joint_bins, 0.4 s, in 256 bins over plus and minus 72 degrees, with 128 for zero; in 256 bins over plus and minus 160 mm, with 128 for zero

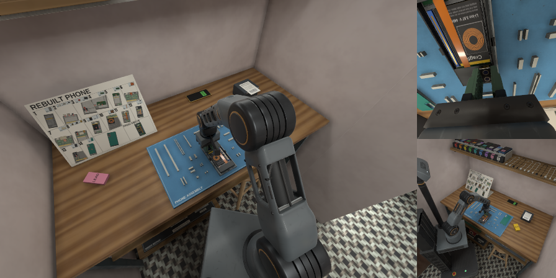R joints -33 38 101 0 42 -8, 455 256 49, 0 0 -100, -65 76 0, 19. Torso joints 526. Base. Head 10 53. Camera 13 179 696, 60 10 -80, 17 -99 0

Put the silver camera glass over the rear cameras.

128 129 128 128 127 128 92 128 128 128 128 128 128
